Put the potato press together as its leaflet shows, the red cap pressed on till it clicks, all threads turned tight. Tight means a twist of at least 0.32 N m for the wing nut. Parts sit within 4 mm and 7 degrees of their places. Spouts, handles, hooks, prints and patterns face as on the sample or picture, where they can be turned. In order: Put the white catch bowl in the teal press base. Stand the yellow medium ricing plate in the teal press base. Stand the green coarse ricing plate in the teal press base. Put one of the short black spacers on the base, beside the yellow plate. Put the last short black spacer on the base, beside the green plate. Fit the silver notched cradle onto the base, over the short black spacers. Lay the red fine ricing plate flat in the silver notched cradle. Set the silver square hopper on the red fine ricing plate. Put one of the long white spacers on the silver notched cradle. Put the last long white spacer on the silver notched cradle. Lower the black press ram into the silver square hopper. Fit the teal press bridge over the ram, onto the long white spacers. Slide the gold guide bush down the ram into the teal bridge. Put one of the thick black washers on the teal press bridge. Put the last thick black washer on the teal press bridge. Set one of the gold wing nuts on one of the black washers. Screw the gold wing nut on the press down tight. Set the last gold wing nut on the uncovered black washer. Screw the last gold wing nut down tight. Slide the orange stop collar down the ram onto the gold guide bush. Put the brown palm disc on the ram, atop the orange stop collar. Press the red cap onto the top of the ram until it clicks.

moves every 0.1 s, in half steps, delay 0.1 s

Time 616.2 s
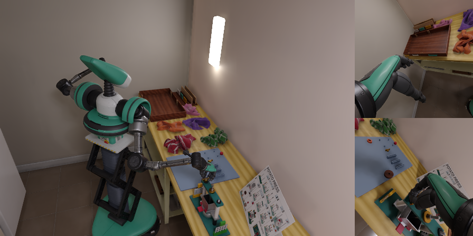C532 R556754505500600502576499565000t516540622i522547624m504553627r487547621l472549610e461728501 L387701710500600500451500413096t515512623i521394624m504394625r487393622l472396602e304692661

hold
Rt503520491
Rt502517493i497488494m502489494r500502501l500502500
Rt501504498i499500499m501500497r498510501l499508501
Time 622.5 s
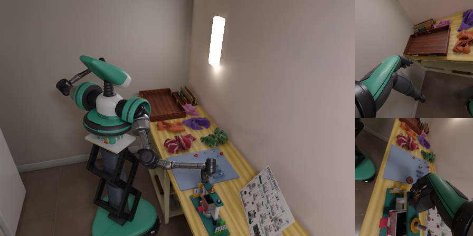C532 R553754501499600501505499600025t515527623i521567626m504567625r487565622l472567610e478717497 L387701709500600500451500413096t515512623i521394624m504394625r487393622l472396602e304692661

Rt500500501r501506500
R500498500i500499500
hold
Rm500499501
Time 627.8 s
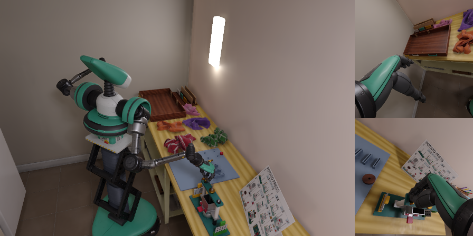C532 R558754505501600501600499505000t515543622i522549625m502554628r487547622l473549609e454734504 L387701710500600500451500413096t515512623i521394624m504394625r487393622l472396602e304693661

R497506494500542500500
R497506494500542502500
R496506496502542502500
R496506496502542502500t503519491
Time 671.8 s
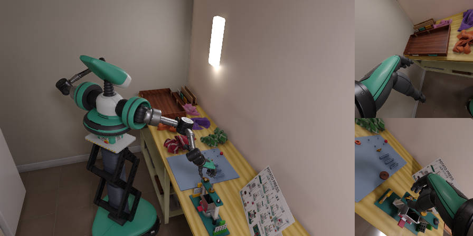C532 R556746503501600500584499554028t515525624i520568625m504569625r487569621l472571609e526707567 L387701710500600500451500413096t515512623i521394624m504394625r487393622l472396602e304692661

R498506498500466500500e511458477
R498520500500476500500e506472485
R500534500e505478493 Le502506500
R500528500e502486496
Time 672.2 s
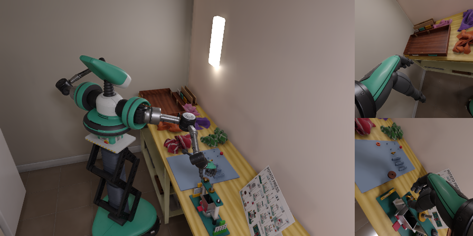C532 R555749502502600500568499573028t515525624i520568625m504569625r487569621l472571609e529696562 L386701710500600500451500413096t515512623i521394624m504394625r487393622l472396602e304692661

R500512500e502492500
Re500498500
hold
hold
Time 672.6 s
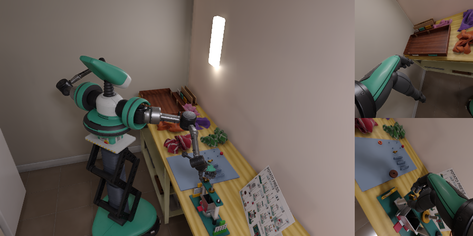C532 R555752502502600500568499573028t515525624i520568625m504569625r487569621l472571609e529696562 L386701710500600500451500413096t515512623i521394624m504394625r487393622l472396602e304692661

R500500500500490500500t500502500i501499500r500499500l501498500e501494494
R500500498500482500500t500505500i501495500m500496500r500495500l501495500e504480486
R498500498500478500500t500505500l500495500e504474482
R498500498500480500500t500505500i500495500m500496500r500495500l500495500e502480484
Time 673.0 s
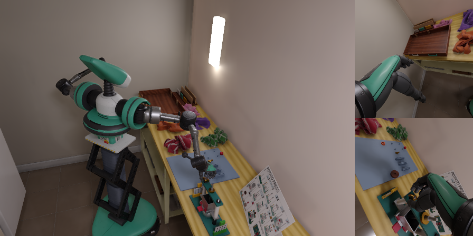C532 R555752502501600500562499579022t515529624i521565625m504566625r487566621l473568609e529692560 L387701710500600500451500413096t515512623i521394624m504394625r487393622l472396602e304693661

R500498498500488500500t500504500i500495500m500496500r500495500l500495500
Rt500504500i500495500m500496500r500495500l500494500
Rt500505500i500495500m500496500r500495500l500494500
Rt500505500i500495500m499500500r500495500l500494500
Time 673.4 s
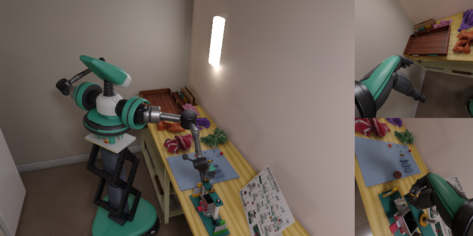C532 R555752502501600500556499583012t515534624i521559625m504562625r487560621l472561610e529691558 L386701710500600500451500413096t515512623i521394624m504394625r487393622l472396602e304692661

Rt500505500i500495500m500501500r500495500l500494500
Rt500500499i500495500r500495500l500495500
R500500500500502500500t500504499i499497499m500498500l500499500
R500500500500516500500t501512496i499494497m500496499r501498499e501482508
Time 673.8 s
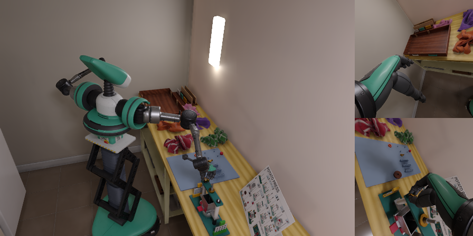C532 R555752502501600500556499583007t515537624i522555626m504563625r487555622l472554610e529691559 L386701710500600500451500413096t515512623i521394624m504394625r487393622l472396602e304692661

R500502500500530500500t502519493i499491496m500495498r501497499e503470512
R500502502500538500500t502520492i499490496m500495498r501496498 Le500500500
R502502502500538500500t502522491m500494497
R504502502500540502500t504524489i499490495m500493497r501493497
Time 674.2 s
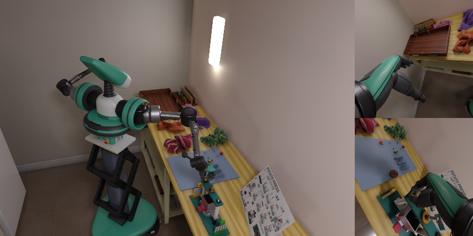C532 R555752502502600500570499572004t514539624i521553625m504562625r487557623l472555610e530687561 L386702710500600500451500413096t515512623i521394624m504394625r487393622l472396602e304693661

R504502502500540500500t505526488i500489495m500492497
R504504502500540500500
R504504502500540500500
R504504502500540500500m501492497
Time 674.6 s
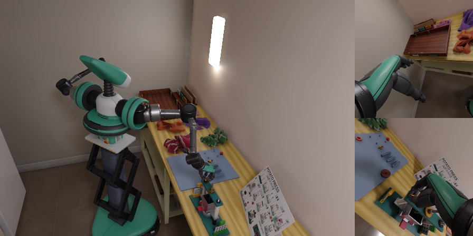C532 R556752503502600500587498549003t515539624i522552624m504562625r487557622l472555610e529684567 L386701710500600500451500413096t515512623i521394624m504394625r487393622l472396602e304692661

R504504502500538500500
R502504502502528502500
R502504502502520502500
R502504502500516500500
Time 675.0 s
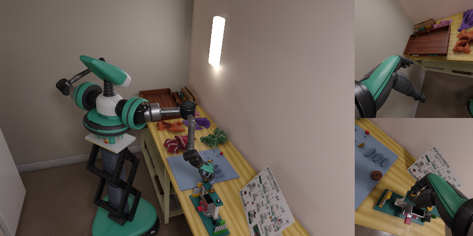C532 R556752503502600500597499525003t514539624i522552624m504562625r487558623l472555610e528682573 L386701710500600500451500413096t515512623i521394624m504394625r487393622l472396602e304692661

R502504502500514500500i498491496r501491496
R502504500502514500500
R502504500502514500500
R502504500500514500500t507527488i499493497
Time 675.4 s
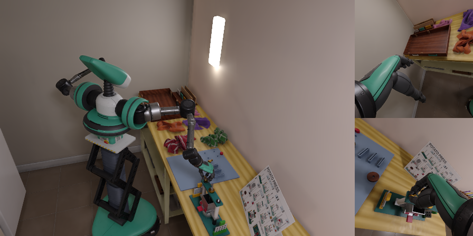C532 R557752503502600500599498515003t513538624i521551624m504562625r487559623l472555610e528681575 L386701710500600500451500413096t515512623i521394624m504394625r487393622l472396602e304692661

R502504500500514500500
R502504500500514502500
R502504500502516502500
R502504500502516500500
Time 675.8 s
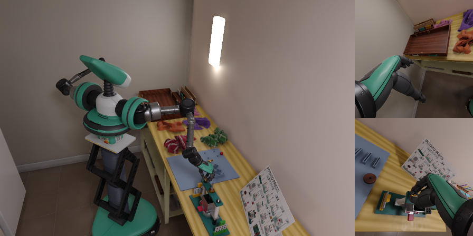C532 R557752503502600500600498507003t513538624i520552624m504562625r487559622l472555610e528681577 L386701710500600500451500413096t515512623i521394624m504394625r487393622l472396602e304692661

R502504500500516500500t508527487
R504504500500524500500
R506504501500534500500
R504504500500530500500
